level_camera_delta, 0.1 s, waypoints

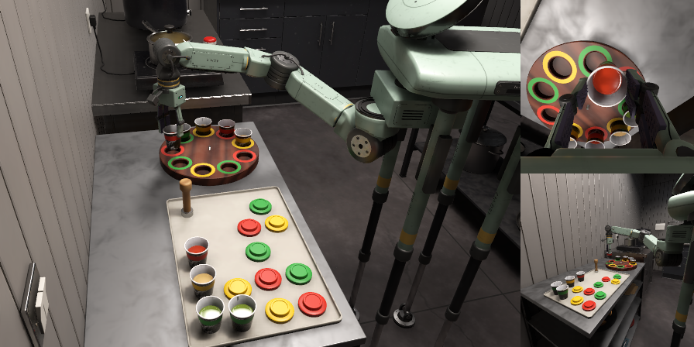R -246 708 1252, 0 100 -1, -84 0 54, 51. Base. Camera 1657, 3 57 82, 100 -5 0

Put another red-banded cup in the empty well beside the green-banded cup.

R485529553500500500496 B500500500
